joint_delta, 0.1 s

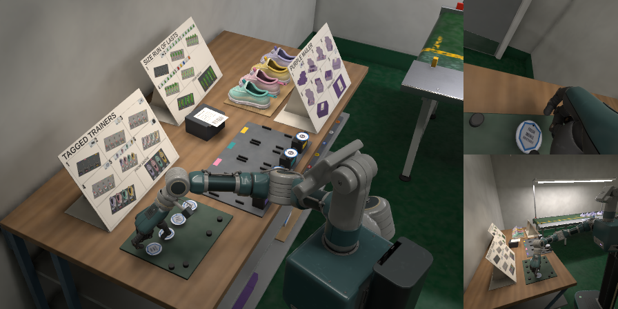R joints 66 13 -65 72 75 -65 -25, 601 117 867, 1 0 -100, 27 96 0, 35, tips 15 12 111, 15 82 112, 6 43 74, -9 40 66, -21 39 59. Torso joints 650. Base. Camera -296 718 2115, 52 -55 -65, -72 -69 0

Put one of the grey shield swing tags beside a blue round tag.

R492500500492502506484499t500500500m500500500r500500499l500500499 B500500500
